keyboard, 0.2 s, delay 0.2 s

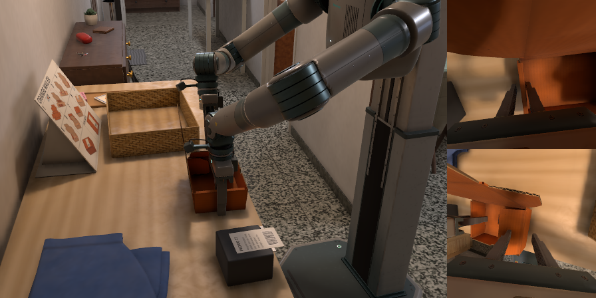R -39 692 1379, 5 94 -34, -14 34 93, 57. L -6 773 1157, 0 100 0, -17 0 98, 27. Base. Camera 788, 0 45 89, 100 0 0

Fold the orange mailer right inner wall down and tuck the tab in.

R> d1 f10 s9 z7
